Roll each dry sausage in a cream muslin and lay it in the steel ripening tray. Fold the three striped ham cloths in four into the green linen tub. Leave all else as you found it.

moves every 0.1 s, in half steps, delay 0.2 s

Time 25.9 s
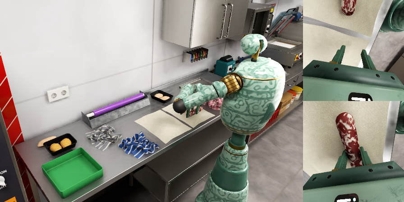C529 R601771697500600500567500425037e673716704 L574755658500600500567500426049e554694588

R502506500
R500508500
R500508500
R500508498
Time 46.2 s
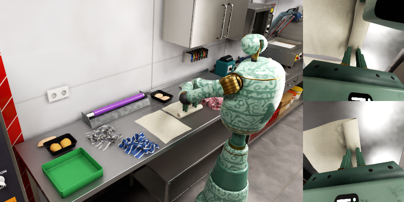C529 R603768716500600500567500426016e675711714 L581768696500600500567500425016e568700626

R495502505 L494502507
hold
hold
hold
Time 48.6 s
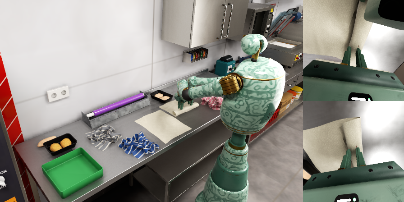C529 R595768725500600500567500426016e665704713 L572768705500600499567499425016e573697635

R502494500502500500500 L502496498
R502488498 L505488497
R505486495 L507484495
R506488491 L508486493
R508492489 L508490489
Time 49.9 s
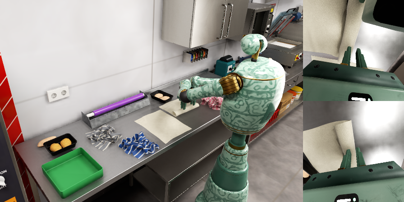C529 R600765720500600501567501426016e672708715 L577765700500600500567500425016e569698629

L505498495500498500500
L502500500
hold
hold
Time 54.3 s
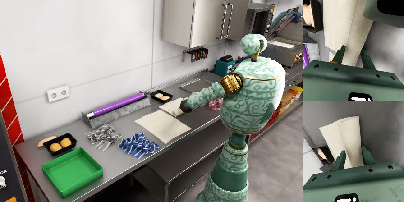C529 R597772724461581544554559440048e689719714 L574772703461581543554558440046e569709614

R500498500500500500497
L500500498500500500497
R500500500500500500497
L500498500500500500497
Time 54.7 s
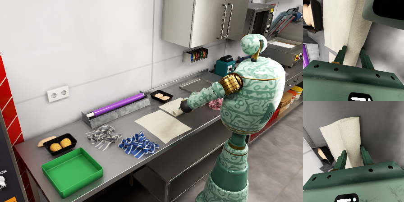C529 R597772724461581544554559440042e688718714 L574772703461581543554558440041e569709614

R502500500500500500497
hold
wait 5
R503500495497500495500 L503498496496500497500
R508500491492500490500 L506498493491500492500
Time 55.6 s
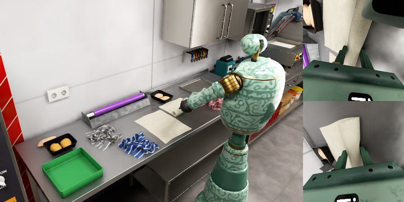C529 R597772724461581543554559440040e689718714 L574772703461581543554558440040e569709614

R509500488486500487500 L508498489488500489500
R511500488484500487500 L508498489486500487500
R511500486485500485500 L511498488484500487500
R511502486483500484500 L511500488483498484500
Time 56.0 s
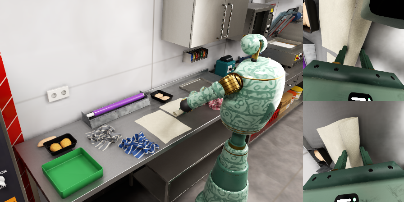C529 R598772722466586538557551436040e688718714 L575772702466586538557551436040e569708615

R511502486481498482500 L511500488483498484500e493486515
R513504486481498482500 L513500486481500482500
R513504484479500481500 L513500486481500482500
R516504483477500481500 L513502486479498481500
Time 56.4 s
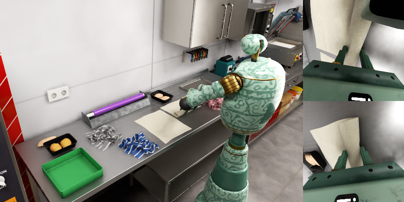C529 R600772720476593527562537431040e685717714 L577772699475593528562537431040e568706617

R516504483478500479500 L515502485479498481500
R516506483478498479500 L515502485479500481500
R516506481478498479500 L513502484477500481500
R516506481478500479500 L513502484478500479500
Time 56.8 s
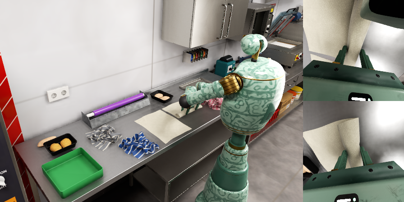C529 R603771717488598514565518426040e682716714 L580772696488598514566518427040e567703620

R516506483478500479500 L513502486480498479500
R516506481476498479500 L513502484479498481500
R516506481476498479500 L515502485477500481500
R516506481478500479500 L513502486477500481500
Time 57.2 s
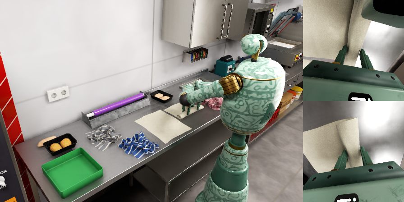C529 R606771714502600498566498425040e677714713 L583772693502600498567497426040e568702624

R516504483480500479500 L513502486479498481497
R516504481480498479500 L513502486481498482500
R516504483479498481497 L513502486481500484500
R514504482479500481500 L513502486481500484500
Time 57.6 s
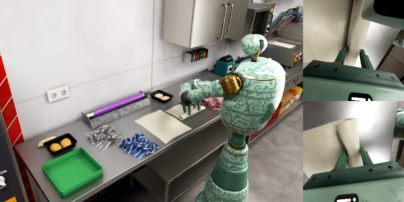C529 R608772711515597483565477427040e672711712 L586772690516597483565477428040e571701628

R513504484479500481500 L513502486481498484500
R514504482481498484500 L511502486483498484500
R513504484483498484500 L511502488484500487497
R513504486485500485500 L510502490484500488500
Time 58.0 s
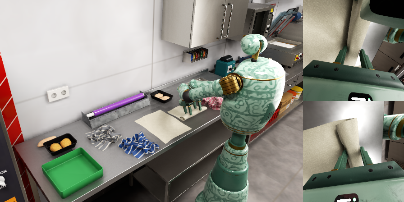C529 R611772708527591470561459432040e666708709 L588772687528591470561459432039e574700633

R513504486484500487500 L508504489486500489500
R511504488488500489500 L508504491488500489500
R508504491491498492500
hold
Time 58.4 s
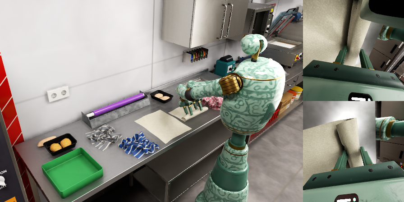C529 R613771706535586461557448436040e660704707 L590772685535586462557448436039e579700639

hold
L500504498
hold
hold
R506504493500500500510 L501502496498498502511
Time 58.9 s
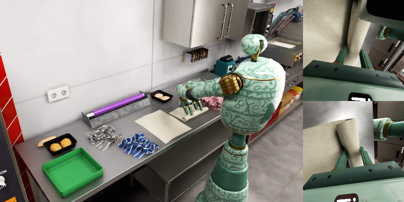C529 R613771705538583459555444438040e656701705 L591772685537583459555445438039e581699640

R508504489500500500522 L503500495498498502523
R508498491 L505498495
R505496495500500502511 L503494496500500502510
R500492498502500502500 L500490498502500502500
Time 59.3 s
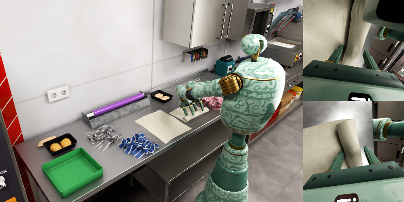C529 R614772704537583459555444438061e658703705 L591772684537583458556444439062e580700640

R498494500505500505500 L498490502505500505500
R498494502514500513500 L498494502514500513500
R500496500521500519500 L500498500521500519500
R502498500522500521500 L500500498524500521500
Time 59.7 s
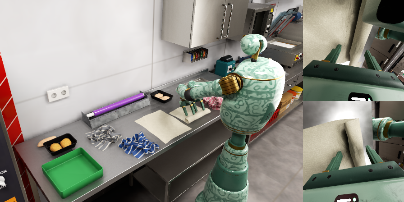C529 R614770704535585462557448436072e662706707 L591770684535585461558448437072e578700638

R500498500522500521500 L500498500524500521500
R498500502524500521500 L498500500524500521500
R498500502524500521500 L500500502524500521500
R500498502524500521500 L500500500524500521500
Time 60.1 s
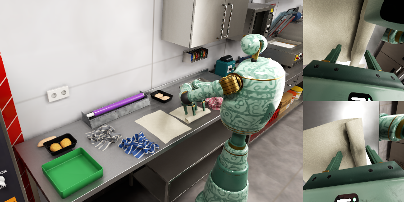C529 R614770704521595477564469429072e673713711 L591770684520595477564469430072e571701628

R500500500524500523500 L500500500524500521500
R500500500524500523500 L500500498524500521500
R500500500524500521500 L500500500524500521500
R500500502524500521500 L500502500524500521500
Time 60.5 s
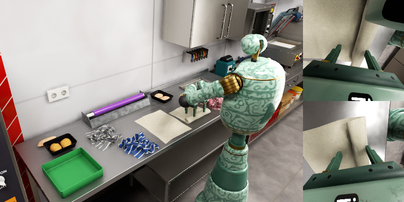C529 R614770705505600494567492426072e682717712 L591770685505600494567492426072e567703620

R500502500524500521500 L498502502524500521500
R498502502524500521500 L498502502524500521500
R500502502524500521500 L498504500524500523500
R498502502524500521500 L500504502524500523500
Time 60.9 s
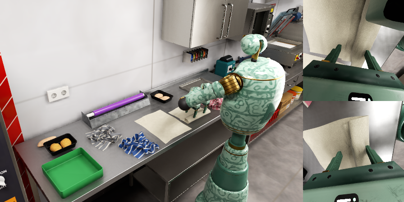C529 R613770705492599510566513426072e689721711 L590770685492599509567513427072e565705614

R500502502524500521500 L500504502524500521500
R498502502524500523500 L497502504524500521500
R498502502524500523500 L496502501524500523500
R497502504524500521500 L495502503524500523500
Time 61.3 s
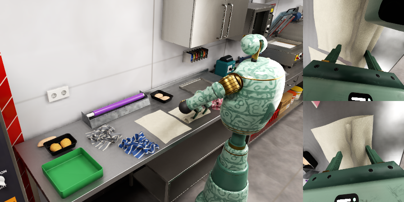C529 R613770705475593528562538431072e695723711 L590770685475592528563538432072e566708609

R497500504525500519500 L497502504522500521500
R498500502516500513500 L500500502516500513500
hold
hold
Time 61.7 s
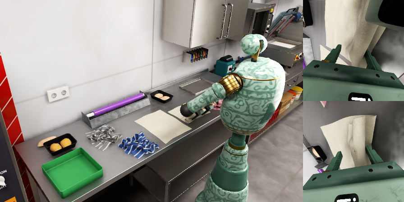C529 R612771706463583542556556439072e699725710 L589771686462583541556556439072e568711605

hold
hold
R507492497496500499500 L504494493496502497500
R511484494493502494500 L509488488493504494500
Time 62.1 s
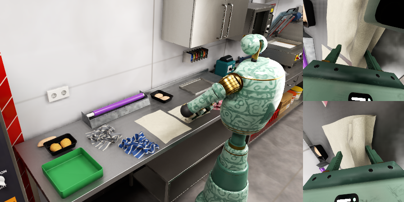C529 R612771706461581544555559440072e700725710 L590770686460581544555559441072e569712605

R510482492486502487500 L511484488486502489500
R506486491479500481500e483494503 L508484491479500481500
R503490495474500478500 L505488497474500476500
R502494500474500476500 L502494498474500476500
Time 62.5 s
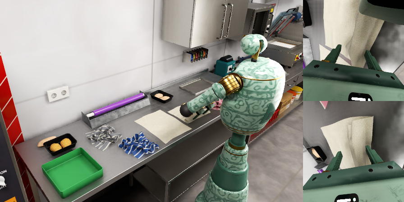C529 R614768704466586538557551436072e700725709 L591768684466586538557551436072e568711604

R500500500474500476500 L500498502474500478500
R500504502476500479497 L498502502476500479497
R498510502474500478500 L497510504476500477500
R497518504476500479497 L499516504476500477497
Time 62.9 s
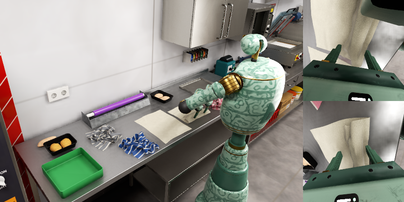C529 R614767704479595523563531429072e695723710 L591767684479595523563531429072e566707609

R498522502479500481500 L499520504479500481500
R500520500485500485500 L500520500484500487500
R500514498491500492500 L500514498491498492500
R500508498 L500508498
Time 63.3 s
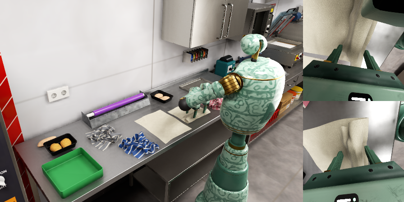C529 R614771705495600505566507425066e689721710 L591771684495600505566507425066e566705614

R502504500500500500500 L502504500500500500500
R502500500500500500497 L500502500500502500497
hold
hold
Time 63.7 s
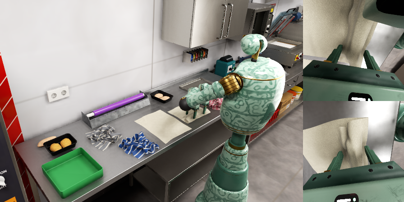C529 R614773705498600502566503425066e687721709 L591773684498600503567503425066e567706615

hold
hold
R500500498500500500497 L502498498500498502497
L504496499
R503498496500498500497 L504496499500498500497
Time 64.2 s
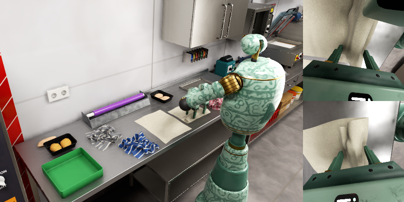C529 R614773705497600502566504425063e687721710 L591773684498600503566503425063e567706615

L502498498
R502500498500500500497 L502500498500500500497
hold
R500500500500500500497 L502500498500500500497
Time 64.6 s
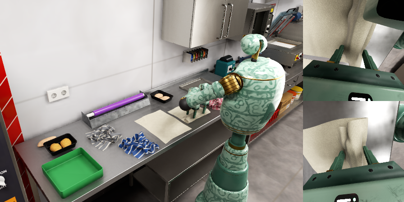C529 R614773704497600502567504426057e687721710 L591772684498600503567503426057e567706615

hold
R500498500500500500497 L500500500500500500497
hold
R500498498500500500497 L500498500500500500497
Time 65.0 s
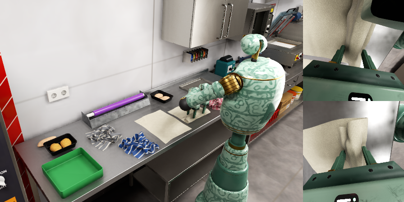C529 R614773704498600502567503426051e687721709 L592773684498600503567504426051e567706615

hold
R500500498500500500497 L500498498500500500497
hold
R500500500500500500497 L500500500500500500497
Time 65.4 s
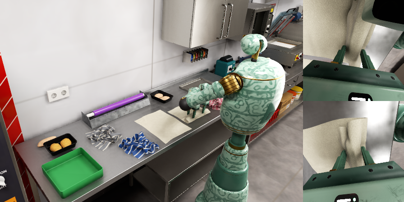C529 R614773704498600502567503426045e687721709 L592772684498600502567503426045e567706615

hold
R502500500500500500497 L500500500500500500497
hold
hold
hold
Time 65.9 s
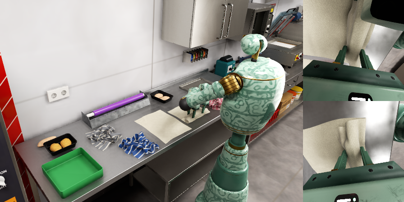C529 R614773704498600502567503426040e687721709 L592772684498600502567503426040e567706615

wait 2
R502496498495500495500 L500498498495498497500
R505494497490498490500 L503496496489498492500
R505494495486498487500 L503494496488500489500
R506494493486498487500 L503494496486500487500
R506494493486500487500 L503494495486500487500
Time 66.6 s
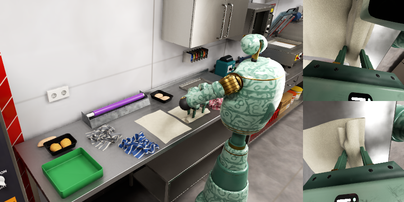C529 R614772704501600499567499426040e686720710 L592772683501600499567499426040e567705617

R508494493486500487500 L505492495486498489500
R508494493486498487500 L503494496486498489500
R506496493486498487500 L503496496486500489500
R506498493484498487500 L503498496486500487500
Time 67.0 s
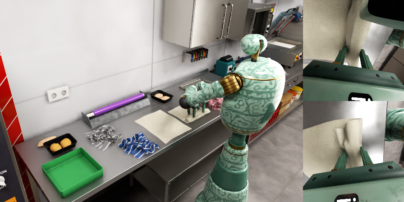C529 R615772703509599490566487426040e682719710 L593772682509599490566487426040e568704620

R506498493484498487500 L503498495486498487500
R506498493486498487500 L503498495486498489500
R506498493486498487500 L503498496486500489500
R508500493486500487500 L505498497486500489500
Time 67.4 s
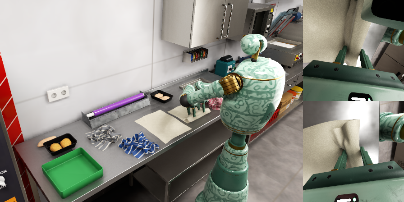C529 R616771702519596479564472429040e678716710 L594771681519596479564472429040e569703623

R505500495484498487500 L505500497486498489500
R506500493484498488500 L503500495486498489500
R506500493486498489500 L503500495486498487500
R506498493486500487500 L503500495488500487500
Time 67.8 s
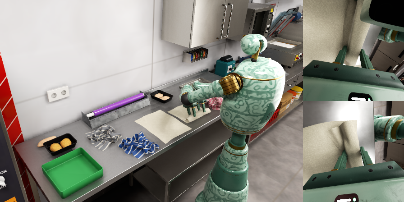C529 R617771701528591470561459432040e673714709 L595771680527591469561459432040e571702627

R505498495486500487500 L503502496488500489500
L502500498491498494500
R502500498
hold
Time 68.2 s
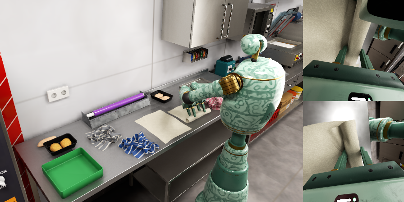C529 R618772700536585461556447436040e668711708 L596772679535585461557448436040e574702632

R501498496498498500500 L500500498
hold
hold
hold
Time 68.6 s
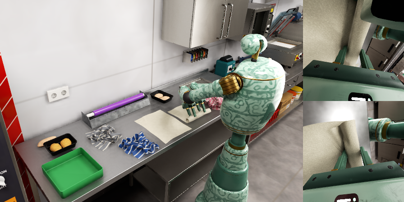C529 R619772700536584460556446437040e668710708 L596772679536584460556446438040e575702632

R503496496500498502510
R503494495500498502524
R505492495
R505492497500500500510
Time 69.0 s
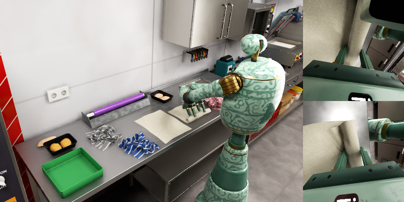C529 R618772700537584460556446438048e668710708 L596772679536584460556446438040e575702632

R502490498505500505500
R500488502510500510506
R497482505517500516500
R495480505522500521500
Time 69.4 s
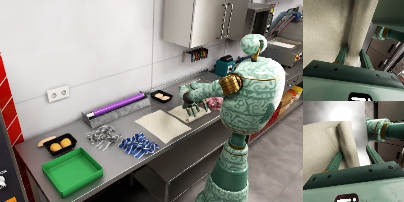C529 R619770699535585461557447437074e670711709 L596772679536584460557446438040e575702632

R497484504524500521500
R500490502524500521500e539522500
R500496500524500521500
R500498498526502524503
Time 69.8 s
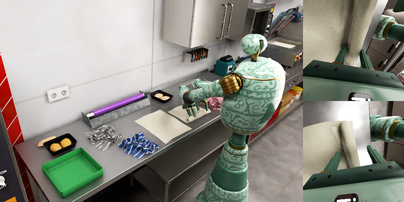C529 R618766700523594474563465431080e678714712 L596772679536584460557446438040e575702632

R500500498526500524500
R502502498524500521500
R500500500524500521500
R500500500524500521500
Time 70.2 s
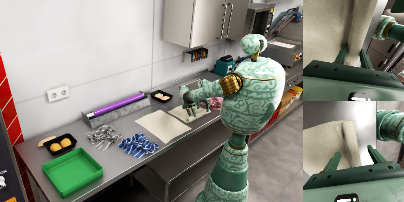C529 R618766700507599492567490426083e686719711 L596772679536584460557446438040e575702632

R500500500524500521500
R502500498526500524500
R500498498526500524500
R502498498524500521497
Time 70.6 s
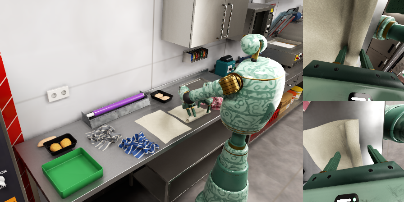C529 R618766700492599510567513427083e692722710 L596772679536584460557446438040e575702632

R500502500524500521500
R500506502526500524497
R495512503526500524500
R495516505524500521497
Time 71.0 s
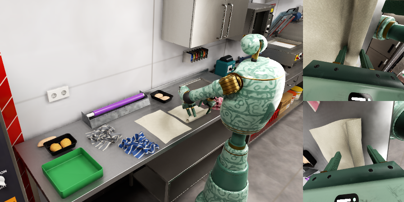C529 R618766700478594525563534430080e699724709 L596772679536584460557446438040e575702632

R494516507519500516500
R494512507512500511497
R498508502505500505500
R503506496502500502497
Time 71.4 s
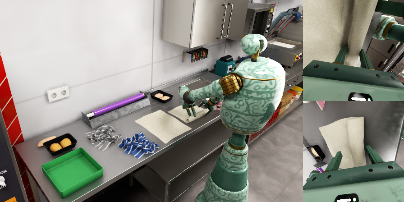C529 R617769701464584541557555438074e702725709 L596772679536584460557446438040e575702632

R505506495
R505504495500500500497
R505504497
R505502497500500500497
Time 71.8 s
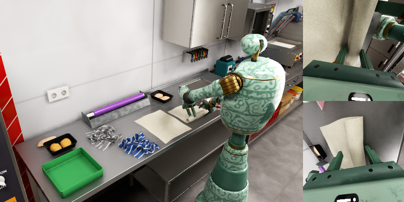C529 R617771701460581544554559440068e703725709 L596772679536584460557446438040e575702632

hold
R500500498500500500497
hold
R500500500500500500497
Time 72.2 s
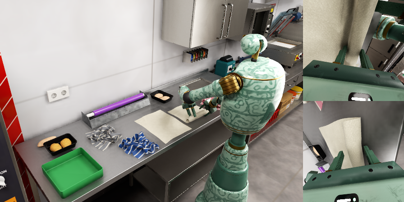C529 R618771700461581544554559440062e704726709 L596772679536584460557446438040e575702632

hold
R500498500500500500497
hold
R500498498500500500497
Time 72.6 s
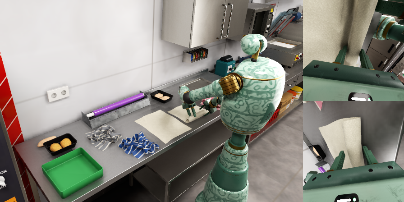C529 R618772700461581544554559440056e704726709 L596772679536584460557446438040e575702632

hold
R502500500500500500497
hold
R500500500500500500497
